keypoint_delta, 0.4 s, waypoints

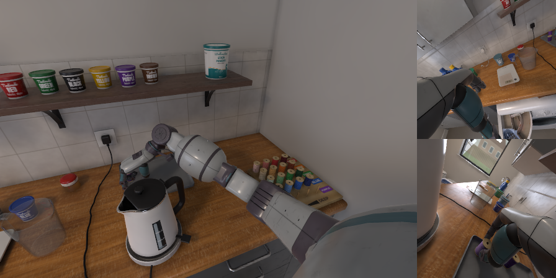R -304 576 571, -18 98 -7, -91 -20 -36, 13, tips 22 34 153, 23 81 155, 9 54 90. L -603 304 -72, 0 100 0, 64 0 -77, 119, tips 21 14 152, 30 -130 154, 6 -130 154. Base. Head -39 32. Camera 631, 0 52 85, 100 0 0

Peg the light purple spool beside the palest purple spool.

R542432497487498496511503507t501509497i502490497m500500494 L500500500 B500500500
